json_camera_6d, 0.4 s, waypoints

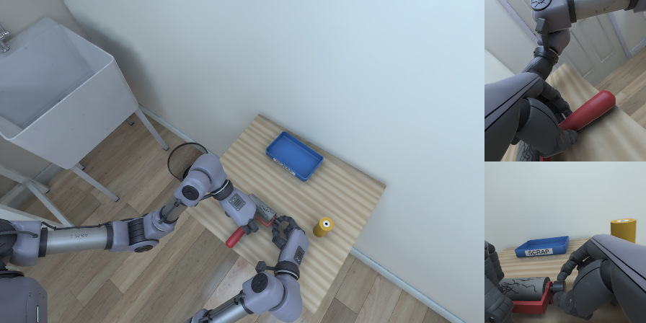R 114 187 771, -27 -34 90, 76 -65 -2, 6, tips 15 30 124, 22 59 124, 5 44 67, -11 40 60, -27 37 54. L 7 196 779, 23 57 79, -68 -49 54, 16, tips 15 -31 124, 22 -63 126, 5 -62 125, -12 -43 56, -28 -40 51. Base. Camera 802, -7 -45 -89
{"right": {"position": [0.114, 0.187, 0.771], "rotation": [-0.596, -0.678, -0.430, 0.756, -0.654, -0.016], "gripper": 0.006, "thumb": [0.015, 0.030, 0.124], "index": [0.022, 0.059, 0.124], "middle": [0.005, 0.044, 0.067], "ring": [-0.011, 0.040, 0.060], "little": [-0.027, 0.037, 0.054]}, "left": {"position": [0.007, 0.196, 0.779], "rotation": [-0.696, 0.663, -0.275, -0.681, -0.489, 0.545], "gripper": 0.016, "thumb": [0.015, -0.031, 0.124], "index": [0.022, -0.063, 0.126], "middle": [0.005, -0.062, 0.125], "ring": [-0.012, -0.043, 0.056], "little": [-0.028, -0.040, 0.051]}, "base": [0.000, 0.000, 0.000]}

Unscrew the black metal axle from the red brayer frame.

{"right": {"position": [0.115, 0.188, 0.773], "rotation": [-0.657, -0.609, -0.444, 0.722, -0.678, -0.138], "gripper": 0.008, "thumb": [0.015, 0.029, 0.124], "index": [0.022, 0.059, 0.123], "middle": [0.005, 0.044, 0.069], "ring": [-0.011, 0.040, 0.061], "little": [-0.027, 0.037, 0.055]}, "left": {"position": [0.006, 0.203, 0.789], "rotation": [-0.697, 0.659, -0.283, -0.684, -0.494, 0.537], "gripper": 0.002, "thumb": [0.020, -0.070, 0.105], "index": [0.020, -0.041, 0.117], "middle": [0.005, -0.045, 0.116], "ring": [-0.012, -0.042, 0.056], "little": [-0.027, -0.040, 0.051]}, "base": [0.000, 0.000, 0.000]}
